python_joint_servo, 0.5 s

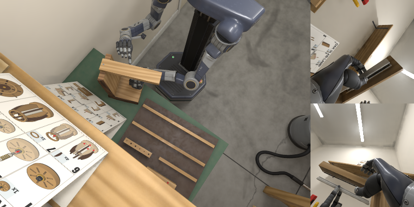R joints 52 15 -53 109 129 -38 -90, 483 -65 1180, 62 79 -1, 1 0 100, 54, tips 15 13 125, 20 82 125, 4 82 125, -12 82 121, -27 84 109. L joints -5 38 -64 58 -109 -96 -81, 511 26 1132, 0 -1 100, -86 -50 0, 12, tips 15 -34 124, 24 -60 126, 6 -60 125, -11 -43 56, -22 -42 51. Torso joints 584. Base. Camera 714 353 2103, -17 -17 -97, -71 71 0
right.servo_j([0.903, 0.270, -0.931, 1.905, 2.249, -0.670, -1.571])
right.gripper.move(0.054)
right.move_thumb(0.015, 0.013, 0.125)
right.move_index(0.020, 0.082, 0.125)
right.move_middle(0.004, 0.082, 0.125)
right.move_ring(-0.012, 0.082, 0.121)
right.move_little(-0.027, 0.084, 0.109)
left.servo_j([-0.089, 0.669, -1.112, 1.019, -1.898, -1.668, -1.417])
left.gripper.move(0.012)
left.move_thumb(0.015, -0.034, 0.124)
left.move_index(0.024, -0.060, 0.126)
left.move_middle(0.006, -0.060, 0.125)
left.move_ring(-0.011, -0.043, 0.056)
left.move_little(-0.022, -0.042, 0.051)
torso.move(0.584)
base.move(0.000, 0.000, 0.000)

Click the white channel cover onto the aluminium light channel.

left.servo_j([-0.127, 0.642, -1.056, 1.170, -1.790, -1.621, -1.543])
left.gripper.move(0.000)
left.move_thumb(0.018, -0.055, 0.116)
left.move_index(0.022, -0.049, 0.122)
left.move_middle(0.005, -0.051, 0.121)
left.move_little(-0.022, -0.041, 0.052)
